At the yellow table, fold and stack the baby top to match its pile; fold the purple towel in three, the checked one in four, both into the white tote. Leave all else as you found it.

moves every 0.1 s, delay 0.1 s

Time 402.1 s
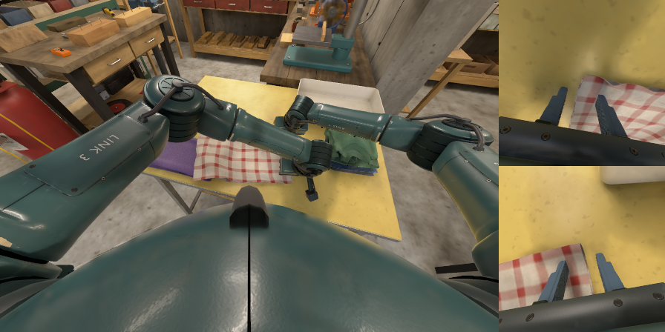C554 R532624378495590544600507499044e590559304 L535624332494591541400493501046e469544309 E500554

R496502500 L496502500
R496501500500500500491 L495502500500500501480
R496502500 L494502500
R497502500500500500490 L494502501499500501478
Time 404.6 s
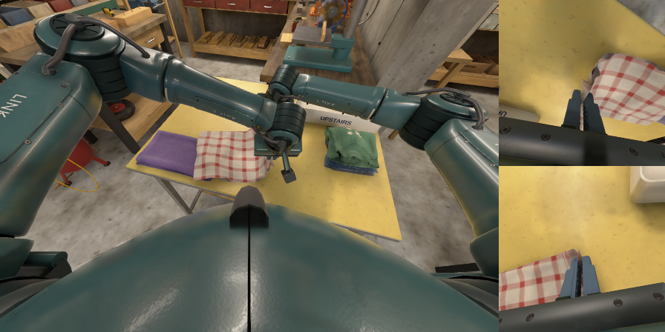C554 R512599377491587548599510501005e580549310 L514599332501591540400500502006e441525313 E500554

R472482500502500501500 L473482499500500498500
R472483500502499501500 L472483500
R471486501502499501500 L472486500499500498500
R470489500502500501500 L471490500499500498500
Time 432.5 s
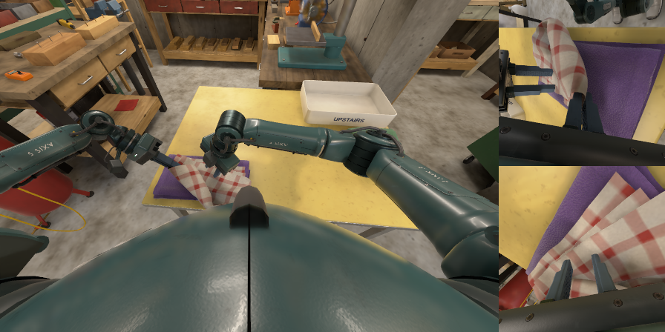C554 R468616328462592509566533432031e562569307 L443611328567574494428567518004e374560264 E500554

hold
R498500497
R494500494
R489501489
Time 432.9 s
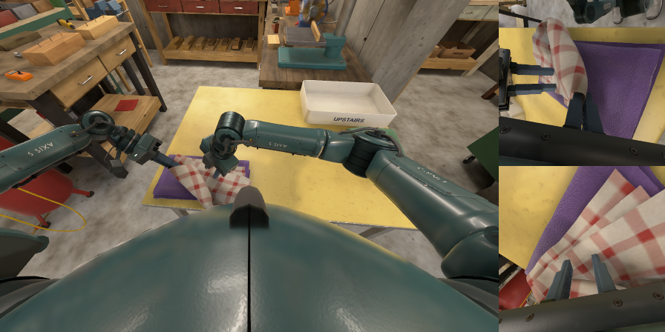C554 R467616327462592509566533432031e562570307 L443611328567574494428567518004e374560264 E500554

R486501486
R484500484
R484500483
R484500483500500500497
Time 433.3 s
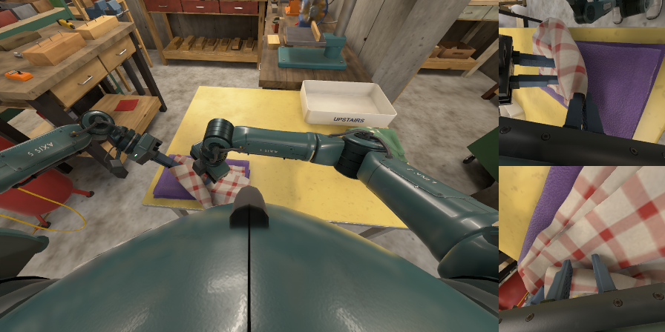C554 R461616321462592509566533433031e557571307 L443611328567574494428567518004e374560264 E500554

R483500482
R481500482
R480500481
R480499481
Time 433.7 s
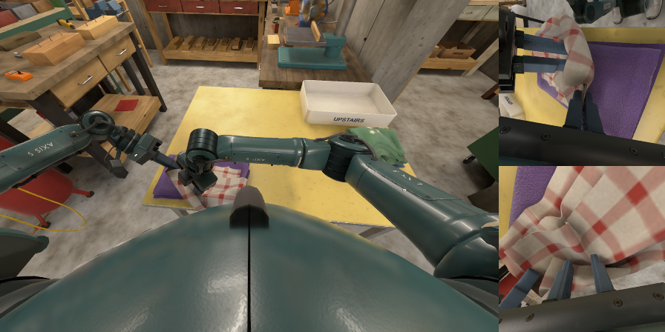C554 R453616313462592509566533432028e550572306 L443611328567574494428567518004e374560264 E500554

R481498481500500501500
R483498482500500501503
R486497483500500500503
R489492485
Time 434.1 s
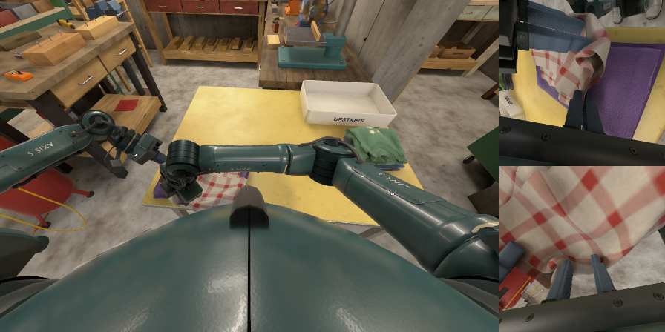C554 R445616305462592509566534432031e542573304 L443611328567574494428567518004e374560264 E500554

R491487488500500500497
R494486492
R497488495
R499493497e498494503
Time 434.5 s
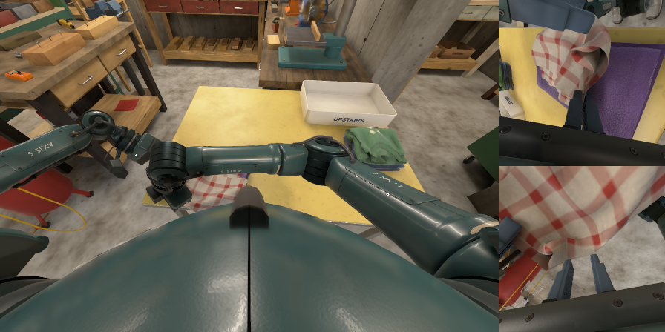C554 R442611300462592509566534432028e538571304 L443611328567574494428567518004e374560264 E500554

R499497499
hold
R500500500500500500503
hold
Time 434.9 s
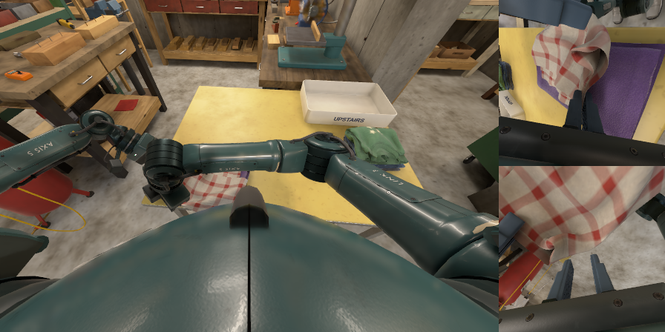C554 R442609299462592509566534432029e537569305 L443611328567574494428567518004e374560264 E500554

R501499500
R504493501
R509484501
R518473501
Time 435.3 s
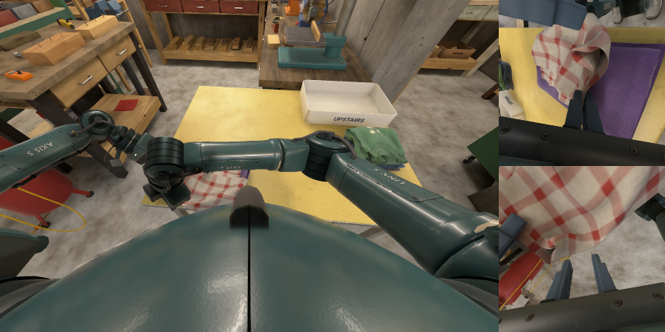C554 R443607300462592509566534432031e538569305 L443611328567574494428567518004e374560264 E500554

R525467502500500500508
R531470504501498499500
R535477505503495498513
R539481506505492498500
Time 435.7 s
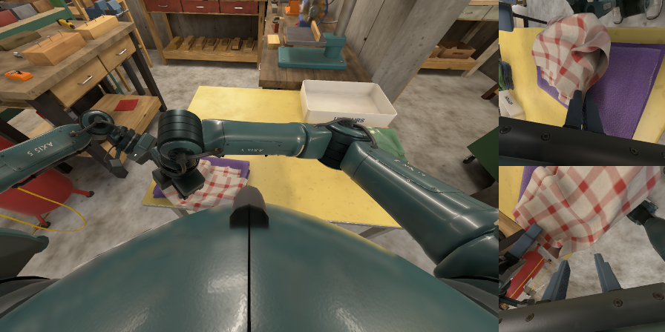C554 R455594301462592509567534434043e546564309 L443611328567574494428567518004e374560264 E500554

R542484507506491497507
R545486509507491496500
R547489510507491496508
R547492511506491497500
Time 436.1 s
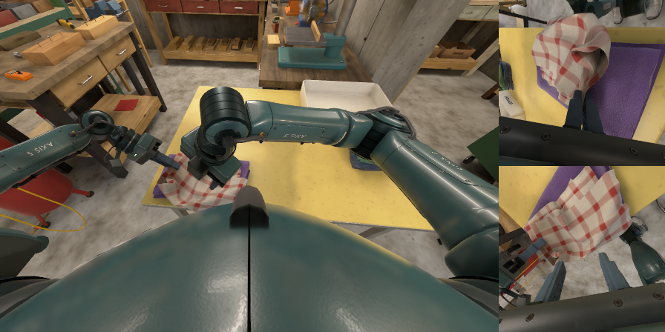C554 R476587305465593515578537450060e566558311 L443611328567574494428567518004e374560264 E500554

R546495512506491497508
R545497513506490496500
R544500514505490495509
R542502516504490495500
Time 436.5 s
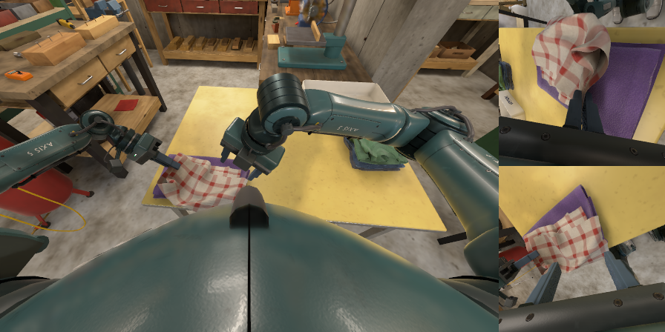C554 R494585310467593518585537463073e582556308 L443611328567574494428567518004e374560264 E500554

R542502517505489495510
R543504518505489495500
R542505519505489495504
R532505516504492496500
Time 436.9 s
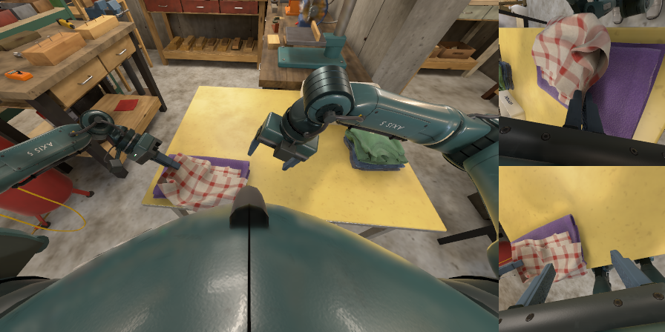C554 R513587318471594519592533480090e600554300 L443611328567574495428567518004e374560264 E500554

R521504511502495497500
R510502506501497498500
R503501502
hold
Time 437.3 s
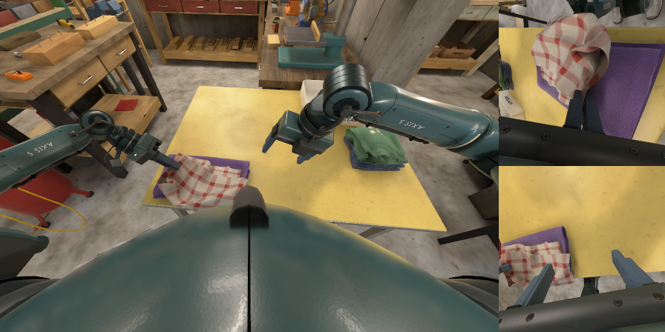C554 R520588322472594520595530488090e607553294 L443611328567574494428567518004e374560264 E500554

hold
L498500500500499500500
L496500499500497499500
L493500498500495499500
L490500498500493499500
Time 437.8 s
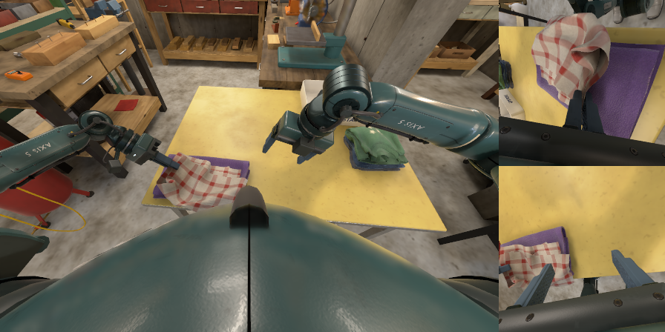C554 R520588322473594520595530488090e607553294 L442611328568574496428567516004e373559263 E500554

L490501497500492498500
L490502498500492498500
L490503498500492498500
L491504498500493497500
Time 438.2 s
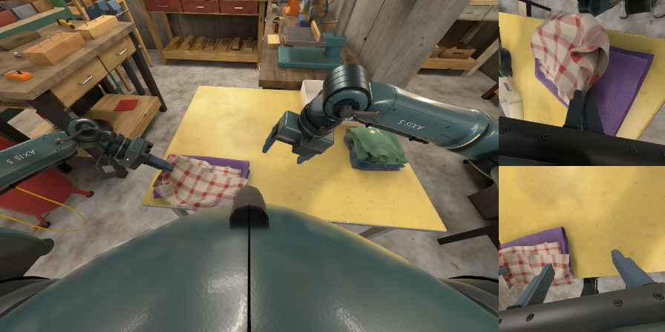C554 R520588322473594520595530488090e607553294 L438611327569572503428569508004e370556257 E500554

L492507498500493497500e498501489
L493508499500493497500e499506488
L495508499500495498500e500508490
L496505500500497499500e500505494
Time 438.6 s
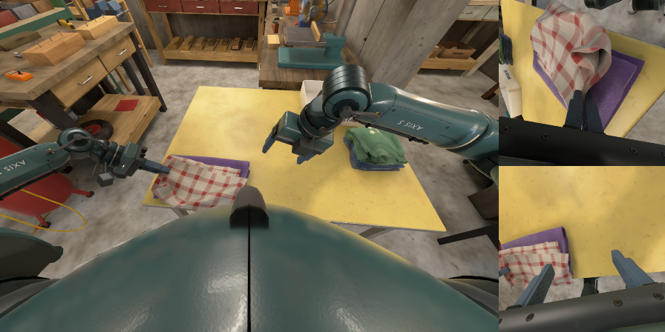C554 R520588322473594520595530488090e607553294 L435614326572569511431572500004e369557252 E500554

L498503500500498499500e500502497
Le500501498
hold
hold
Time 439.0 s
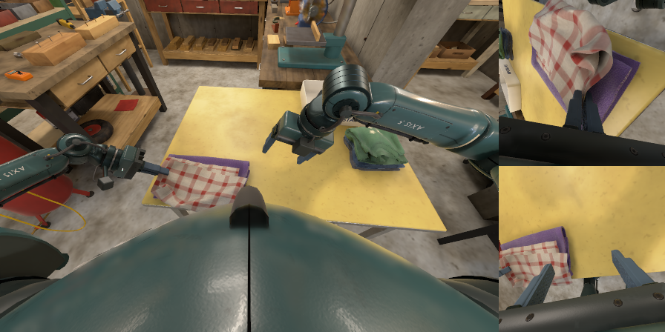C554 R520588322473594520595530488090e607553294 L433616326572568514432573498004e369558250 E500554

hold
hold
hold
L501499500
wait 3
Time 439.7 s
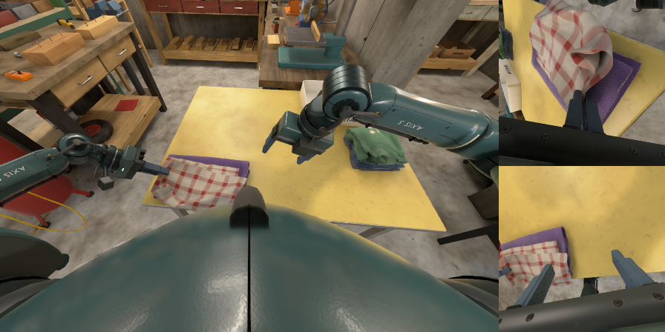C554 R520588322473594520595530488090e607553294 L434615326572568513432573498004e369558250 E500554

R502499499500501500500 L500499500500500500508
R505498498500501500493 L500498500500500500518
R510497496500502501500 L499498500
R513496495499503501488 L497498501500500500506
R514496495499503501500 L494499501e500502497
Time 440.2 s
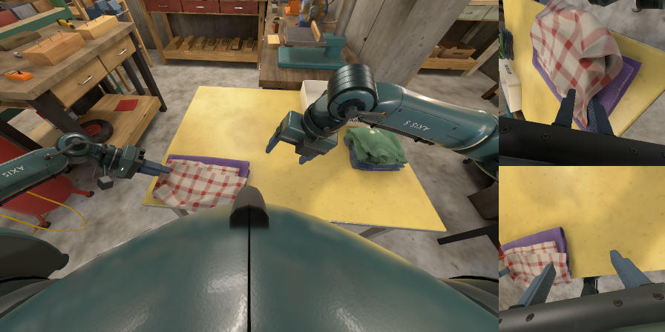C554 R523587321472594521594531486083e610553292 L434615326572568513432573498022e369558250 E500554

R514496495499502501495 L490499501500500501500e501507495
R513496494500502501500e513493487 L485499500500500502500e502512492
R514496494500503501495 L481498501500499502504e503513490
R514496495499503501500 L482497501500499502500e502508493
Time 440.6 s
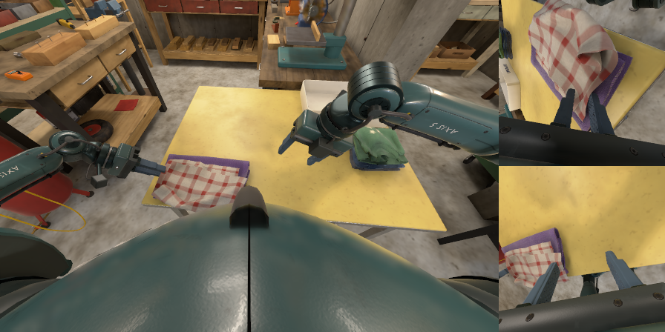C554 R529585318472593521593532482069e617549285 L428614327571569514431572498026e370562247 E500554

R514496495499503501495 L486495501501500504510e499499495
R514496495499503501500 L489490501503500508500
R514496495499503501495 L490484500504500513511
R514496494499502501500 L493483501505500515500
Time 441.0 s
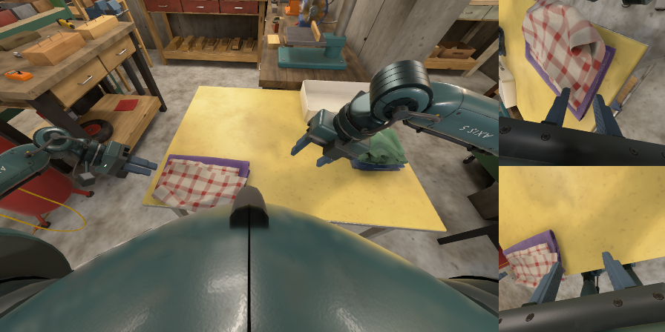C554 R536584316471593522591534477059e622548278 L422611327564575516424565499041e368557245 E500554

R514496495500503501495 L495485502505500514509
R513496495500503501500 L499489501506501514500
R513496495499503501495 L502493501506502515509
R514496495499503501500 L505496501505502515500
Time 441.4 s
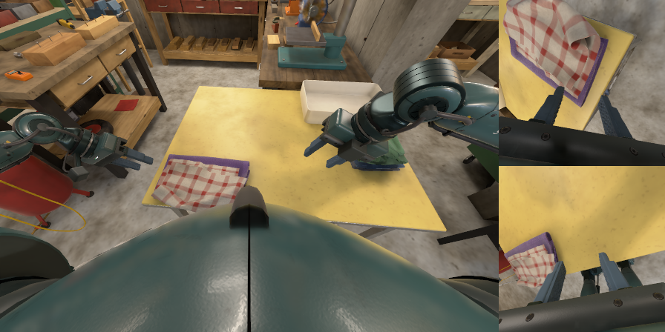C554 R542582314470593522590535473049e626546271 L420605327546586523411546504059e367552245 E500554

R514496495499502501494 L509497501505502514509
R514496495499502501500 L512497501506502514500
R513496495499503501500 L514498501506502513504
R511497496 L513499501504502511500
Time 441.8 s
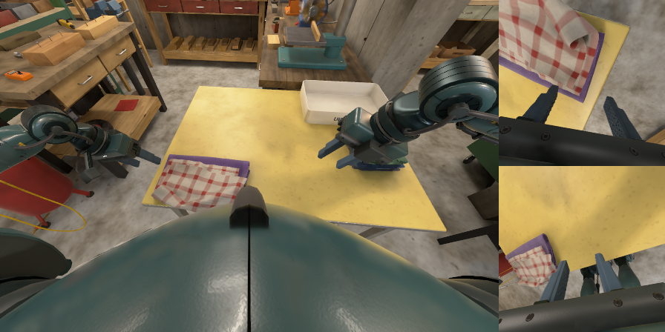C554 R547580312470593522588536469042e629544265 L424604328529591528404528509072e368555248 E500554

R507498497500501500500 L509499501503501507500
R503499498500501500500 L505500500502500503500
L501500500
L500500500
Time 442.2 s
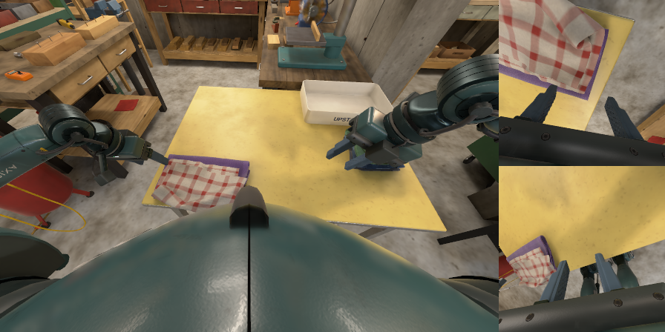C554 R550579310470593523587536467042e631542260 L428603328519593533402516512076e370560252 E500554

hold
L500501500499500500500
L499506498498500501500
L498512496497501501500
